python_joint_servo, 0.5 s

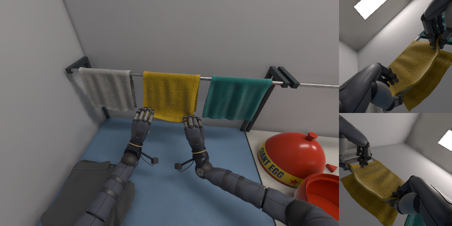R joints 31 29 -68 84 -109 -62 121, 606 -78 1035, 99 10 4, -6 27 96, 0, tips 17 42 125, 22 54 127, 2 51 126, -13 47 122, -28 49 109. L joints 13 9 -22 80 8 39 -15, 633 88 1039, 98 -19 4, 9 27 -96, 31, tips 15 -24 124, 21 -69 125, 4 -71 125, -12 -70 122, -28 -72 109. Torso joints 780. Base. Head 0 42. Camera 134 0 1498, 74 0 -67, 0 -100 0
right.servo_j([0.539, 0.498, -1.188, 1.473, -1.896, -1.078, 2.113])
right.gripper.move(0.000)
right.move_thumb(0.017, 0.042, 0.125)
right.move_index(0.022, 0.054, 0.127)
right.move_middle(0.002, 0.051, 0.126)
right.move_ring(-0.013, 0.047, 0.122)
right.move_little(-0.028, 0.049, 0.109)
left.servo_j([0.223, 0.150, -0.382, 1.388, 0.137, 0.682, -0.254])
left.gripper.move(0.031)
left.move_thumb(0.015, -0.024, 0.124)
left.move_index(0.021, -0.069, 0.125)
left.move_middle(0.004, -0.071, 0.125)
left.move_ring(-0.012, -0.070, 0.122)
left.move_little(-0.028, -0.072, 0.109)
torso.move(0.780)
base.move(0.000, 0.000, 0.000)
head.move(0.000, 0.734)

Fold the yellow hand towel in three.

right.move_thumb(0.020, 0.078, 0.106)
right.move_index(0.019, 0.030, 0.115)
right.move_middle(0.005, 0.040, 0.120)
left.servo_j([0.227, 0.151, -0.382, 1.376, 0.137, 0.689, -0.251])
left.gripper.move(0.017)
left.move_thumb(0.015, -0.031, 0.124)
left.move_index(0.021, -0.062, 0.125)
left.move_middle(0.004, -0.063, 0.125)
left.move_ring(-0.012, -0.063, 0.122)
left.move_little(-0.028, -0.064, 0.109)
